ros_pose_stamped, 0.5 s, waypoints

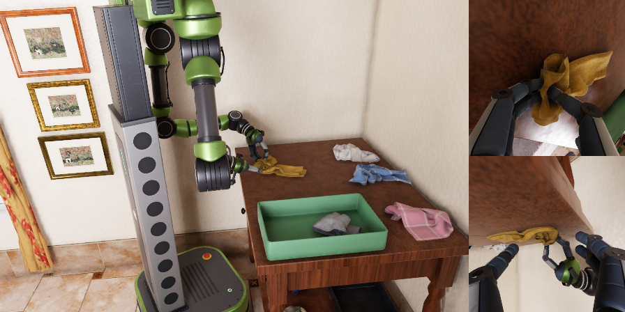R 318 -63 824, 69 46 -56, -55 84 0, 89, tips 0 -54 145, 12 52 147, -12 53 146. L 449 28 793, 18 -43 -88, 33 -82 47, 2, tips 0 8 142, 12 -12 145, -12 -11 145. Base. Camera -327 -1252 1542, 39 81 -43, 89 -46 -5
right_pose: {position: {x: 0.3184, y: -0.0633, z: 0.8236}, orientation: {x: -0.253, y: 0.845, z: 0.135, w: 0.451}}
right_gripper: {position: 0.0893}
right_thumb: {thumb_x: 0.0000, thumb_y: -0.0538, thumb_z: 0.1454}
right_index: {index_x: 0.0115, index_y: 0.0524, index_z: 0.1469}
right_middle: {middle_x: -0.0115, middle_y: 0.0528, middle_z: 0.1464}
left_pose: {position: {x: 0.4485, y: 0.0278, z: 0.7931}, orientation: {x: 0.952, y: 0.187, z: 0.047, w: 0.237}}
left_gripper: {position: 0.0023}
left_thumb: {thumb_x: 0.0000, thumb_y: 0.0083, thumb_z: 0.1421}
left_index: {index_x: 0.0115, index_y: -0.0116, index_z: 0.1451}
left_middle: {middle_x: -0.0115, middle_y: -0.0106, middle_z: 0.1446}
base: {forward: 0.0000, left: 0.0000, turn_left: 0.000}

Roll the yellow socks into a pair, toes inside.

right_pose: {position: {x: 0.3184, y: -0.0632, z: 0.8236}, orientation: {x: -0.253, y: 0.845, z: 0.135, w: 0.451}}
right_gripper: {position: 0.0891}
right_thumb: {thumb_x: 0.0000, thumb_y: -0.0540, thumb_z: 0.1461}
right_index: {index_x: 0.0115, index_y: 0.0527, index_z: 0.1469}
right_middle: {middle_x: -0.0115, middle_y: 0.0526, middle_z: 0.1471}
left_pose: {position: {x: 0.4322, y: 0.0671, z: 0.8040}, orientation: {x: 0.971, y: 0.195, z: 0.027, w: 0.133}}
left_gripper: {position: 0.0000}
left_thumb: {thumb_x: 0.0000, thumb_y: -0.0154, thumb_z: 0.1283}
left_index: {index_x: 0.0115, index_y: 0.0089, index_z: 0.1351}
left_middle: {middle_x: -0.0115, middle_y: 0.0090, middle_z: 0.1350}
